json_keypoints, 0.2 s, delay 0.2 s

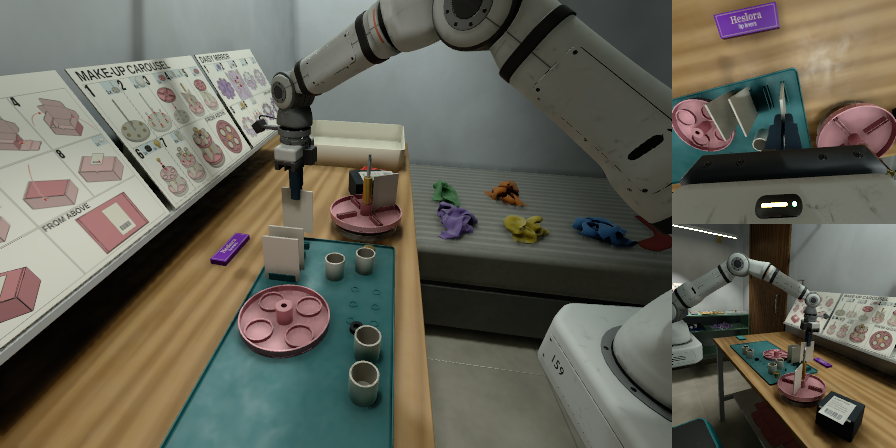R 598 -416 157, 0 0 -100, -24 -97 -1, 3. Camera 468 288 483, 5 -87 -50, -100 -7 2
{"arm": {"points": [597.6, -416.4, 276.7, 600.6, -404.7, 156.8, 595.1, -426.8, 156.6]}}

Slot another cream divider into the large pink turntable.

{"arm": {"points": [568.2, -490.0, 294.7, 573.3, -481.1, 174.7, 562.8, -498.1, 174.7]}}
